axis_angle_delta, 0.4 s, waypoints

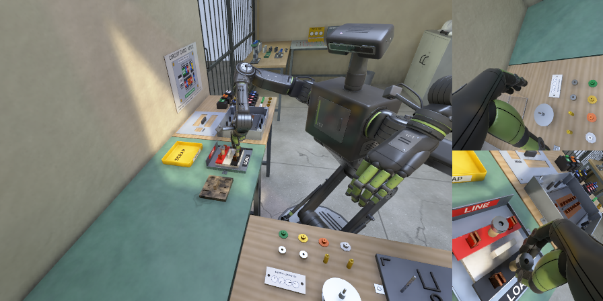R 424 -226 929, 0 1 -100, -17 -99 -1, 22, tips 15 28 124, 24 65 125, 6 66 125, -11 43 56, -22 42 51. L 337 373 1171, 0 0 -100, -100 0 0, 96, tips 15 12 123, 21 -106 124, 4 -106 125, -13 -107 122, -28 -104 102. Base. Camera 739 587 1537, -25 -78 -58, -93 36 -8

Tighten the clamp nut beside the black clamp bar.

right position: -0.1 0.0 0.0; rotation: 0.10 0.10 -0.99 3.5; gripper: 0.7; thumb: 0.0 1.1 -0.3; index: -0.1 -0.4 -0.1; middle: 0.0 -0.6 -0.2; ring: 0.0 0.0 0.0; little: 0.1 -0.1 0.1
left position: 0.0 -0.1 0.0
base: 0.0 0.0 0.0
